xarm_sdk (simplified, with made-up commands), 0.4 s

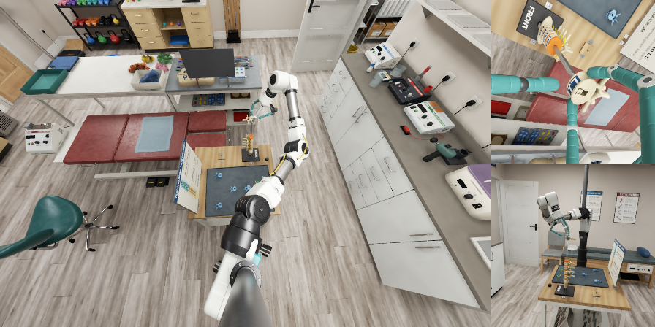R 206 -785 1244, 35 15 -93, 85 37 38, 42, tips 0 -25 168, 25 14 200, -27 14 200. Base. Head -69 61. Camera -7 -76 2031, 17 -44 -88, -94 -35 0
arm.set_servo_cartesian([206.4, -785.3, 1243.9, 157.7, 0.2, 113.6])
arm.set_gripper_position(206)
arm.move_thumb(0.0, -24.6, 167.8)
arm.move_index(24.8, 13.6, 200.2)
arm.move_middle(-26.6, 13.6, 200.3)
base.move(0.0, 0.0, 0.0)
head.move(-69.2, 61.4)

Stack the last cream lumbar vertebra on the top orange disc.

arm.set_servo_cartesian([206.8, -783.6, 1231.5, 157.2, 0.3, 113.5])
arm.set_gripper_position(132)
arm.move_thumb(0.0, -25.1, 167.6)
arm.move_index(6.4, 12.5, 196.1)
arm.move_middle(-8.9, 11.0, 196.3)
base.move(0.0, -0.1, 0.0)
